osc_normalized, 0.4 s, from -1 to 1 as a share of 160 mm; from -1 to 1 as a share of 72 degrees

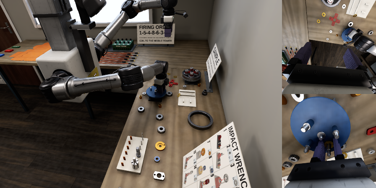R 502 131 55, 0 0 -100, 34 94 0, 25. L 525 334 369, 0 0 -100, 0 -100 0, 94. Base. Camera 623 -770 727, -22 76 -61, 97 22 -8

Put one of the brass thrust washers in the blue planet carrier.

[0.000, 0.000, 0.000, 0.000, 0.000, 0.000, 0.15, 0.000, 0.000, 0.000, 0.000, 0.000, 0.000, -1.00, 0.000, 0.000, 0.000]
